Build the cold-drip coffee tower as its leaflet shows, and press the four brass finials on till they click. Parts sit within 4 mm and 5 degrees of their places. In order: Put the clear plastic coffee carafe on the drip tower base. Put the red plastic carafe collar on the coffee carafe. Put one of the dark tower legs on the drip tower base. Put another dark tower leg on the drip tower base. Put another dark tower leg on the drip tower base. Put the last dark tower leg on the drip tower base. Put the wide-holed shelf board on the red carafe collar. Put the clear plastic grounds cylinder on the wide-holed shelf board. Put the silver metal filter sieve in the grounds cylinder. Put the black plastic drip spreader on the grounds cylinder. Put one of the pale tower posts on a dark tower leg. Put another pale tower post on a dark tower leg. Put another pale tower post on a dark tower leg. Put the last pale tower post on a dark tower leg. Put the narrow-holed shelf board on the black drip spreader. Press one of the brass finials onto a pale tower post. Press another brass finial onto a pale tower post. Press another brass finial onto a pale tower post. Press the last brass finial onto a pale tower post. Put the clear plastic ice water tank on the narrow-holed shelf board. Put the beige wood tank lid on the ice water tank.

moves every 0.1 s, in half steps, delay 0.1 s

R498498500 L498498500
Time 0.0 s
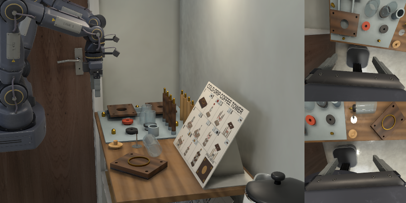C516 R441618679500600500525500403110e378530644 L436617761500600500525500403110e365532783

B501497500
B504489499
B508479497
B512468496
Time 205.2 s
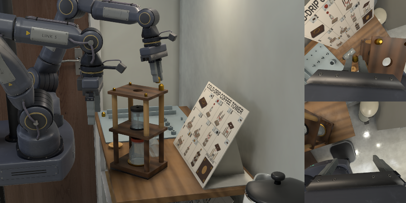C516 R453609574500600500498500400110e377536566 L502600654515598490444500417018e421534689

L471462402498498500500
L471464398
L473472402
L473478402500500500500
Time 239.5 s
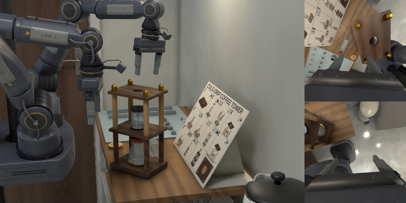C516 R453609574500600500498500400110e377536566 L494595656488599495418487444072e427538683

L548576548494518508500
L540584544496520508500
L530590538496520508500
L520594532494518508500
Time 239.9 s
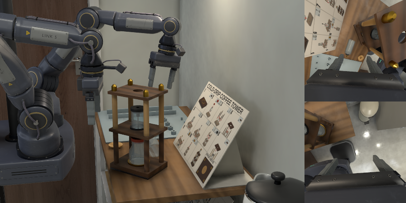C516 R453609574500600500498500400110e376536566 L505612667480598493412479457072e440548686

L508600526494516510500
L500600520496516508500
L490602514496516506500e528536498
L482600508496514506500
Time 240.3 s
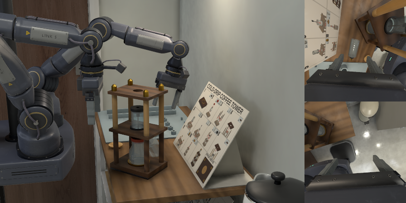C516 R453609574500600500498500400110e376536566 L508633672472596493409471470072e450557689

L478592504496512506500
L476582502498510504500
L476566500498506502500
L480548498
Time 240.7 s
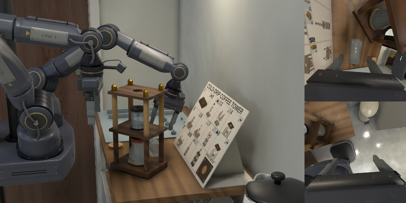C516 R453609574500600500498500400110e376536566 L504654673467594493408466480072e454564689

L486530498
L492518500500500500500
L496506500
hold
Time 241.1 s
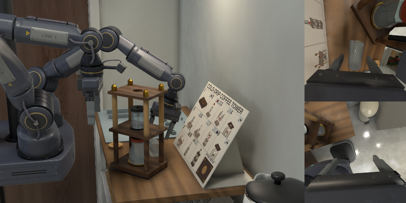C516 R453609574500600500498500400110e376536566 L501662673466594493408466481072e455566688

hold
hold
L490516500
L482534498
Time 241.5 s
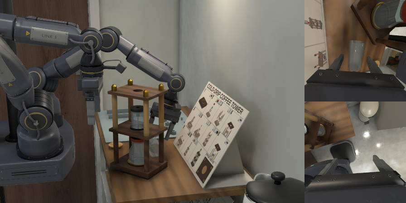C516 R453609574500600500498500400110e376536566 L501663672467594493408466481072e455566688

L478542498
L482538498
L486530500
L492516500
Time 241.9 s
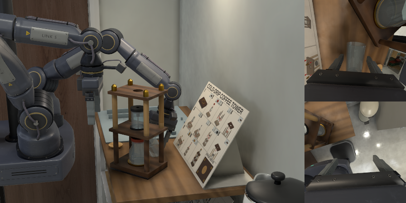C516 R453609574500600500498500400110e376536566 L497671672466594493408466481072e456568688

L496506500
hold
hold
L498498502500502500474
hold
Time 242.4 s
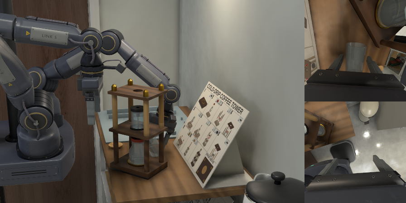C516 R453609574500600500498500400110e376536566 L497673672466594493408466481072e457568688

hold
hold
hold
hold
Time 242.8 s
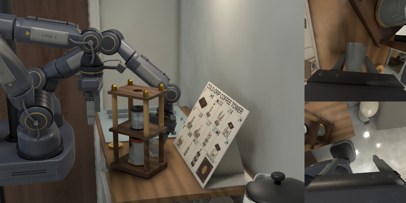C516 R453609574500600500498500400110e376536566 L497673672466594493408466482057e457568688

L498496502
L498482502e494490496
L498464500498500500500e488480498
L498448500
L498438500494500500500
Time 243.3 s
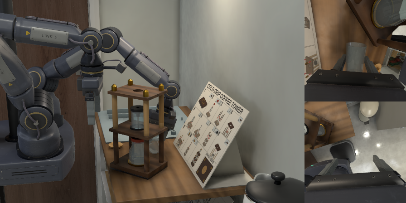C516 R453609574500600500498500400110e376536566 L497668672466594492408466482057e455566687

L498418496488500498500
L498402494482500498500
L498392492476500496500
L496388490472502496500
